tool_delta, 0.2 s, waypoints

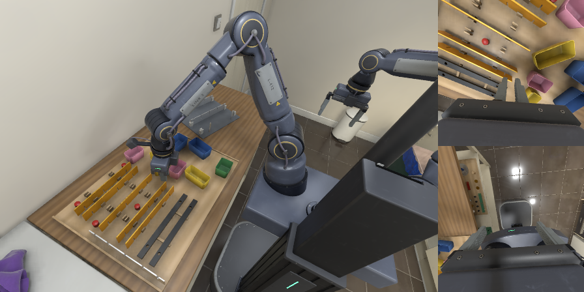R 525 411 644, 0 100 0, 90 0 -43, 110. L -100 583 423, 0 100 0, 6 0 100, 15. Base. Camera 695, 10 70 71, 99 -15 0

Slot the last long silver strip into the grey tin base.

R500500500500500500500 L512445499500500511500 B500500500
